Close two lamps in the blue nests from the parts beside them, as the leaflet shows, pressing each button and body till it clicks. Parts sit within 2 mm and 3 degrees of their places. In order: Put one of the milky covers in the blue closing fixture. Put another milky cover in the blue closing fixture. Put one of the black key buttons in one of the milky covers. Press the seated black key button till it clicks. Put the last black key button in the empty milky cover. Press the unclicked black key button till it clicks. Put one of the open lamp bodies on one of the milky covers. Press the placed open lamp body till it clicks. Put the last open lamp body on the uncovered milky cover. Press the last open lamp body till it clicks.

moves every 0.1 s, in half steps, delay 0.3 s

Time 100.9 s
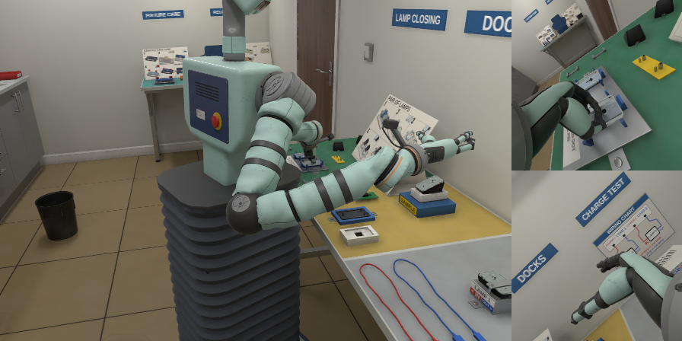C523 R601574464542495591591495458081t513490603i518589604m503590605e493603437 L553659645524597506529498404000t514467591i516457592m506463557e477617634

L498500502500508500500e492506496
L498498502500514500500e488502504
L498498502500512500500
L500496500500502500500e498506492
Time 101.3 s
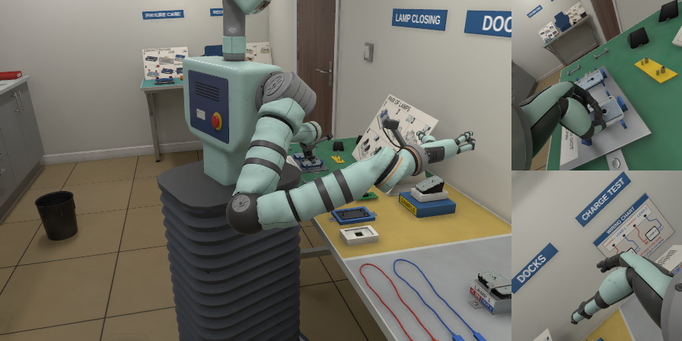C523 R601574464542495591591495458081t513490603i518589604m503590605e493603437 L553659645527596507530498405000t514467591i516457592m506463557e474620631

L500498500500492500500e506512476
L498498500
Lt501498499i500502499
Lt500499500i500501500
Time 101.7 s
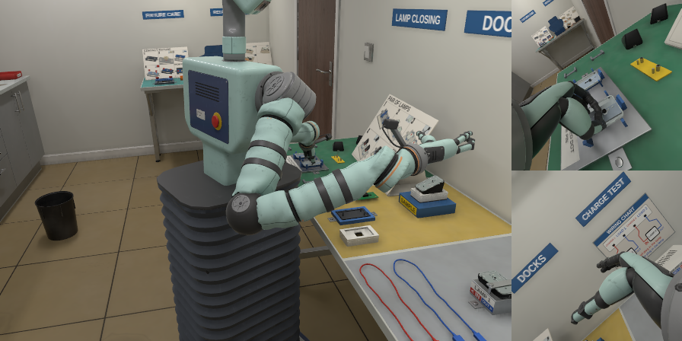C523 R601574464542495591591495458081t513490603i518589604m503590605e493603437 L553659645527596506528498404000t514467591i516457592m506463557e474621629

Lt500501500i500499500
Lt500505500i499494500m500500502
Lt500507500i499492499m500500504
Lt501505500m500500504
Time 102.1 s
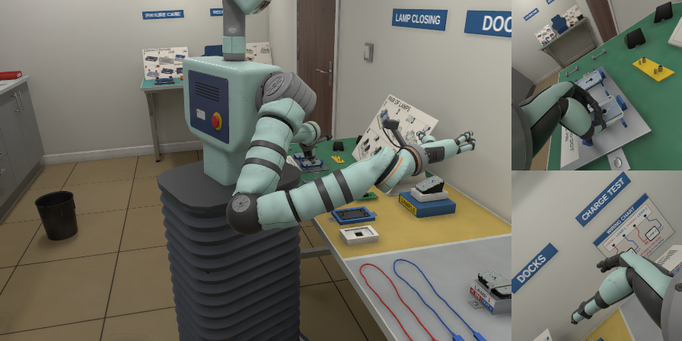C523 R601574464542495591591495458081t513490603i518589604m503590605e493603437 L553659645527596506529498404000t514467591i516457592m506463557e474621629

Lm500500503
hold
Lm500500501
L498490500
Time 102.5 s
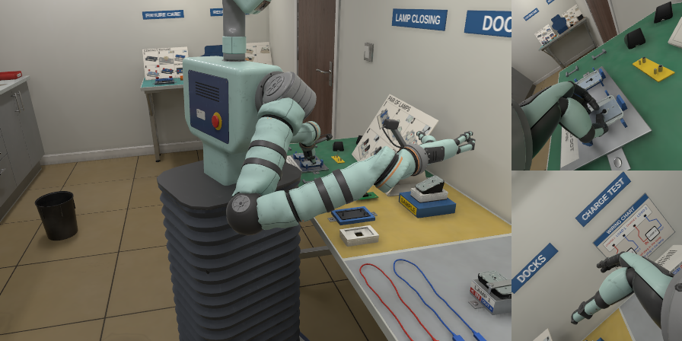C523 R601574464542495591591495458081t513490603i518589604m503590605e493603437 L553659645527596507529498404004t515472591i515449591m506464561e474621629

L496482500e496508486
L488484498e490514480
L484490496e486514482
L488494498
L494496500
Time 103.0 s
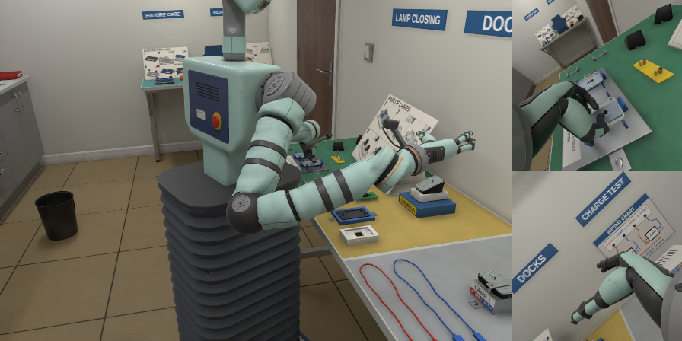C523 R601574464542495591591495458081t513490603i518589604m503590605e493603437 L552658645527596506529498404004t515473591i515449591m506464562e473622627

hold
hold
hold
hold
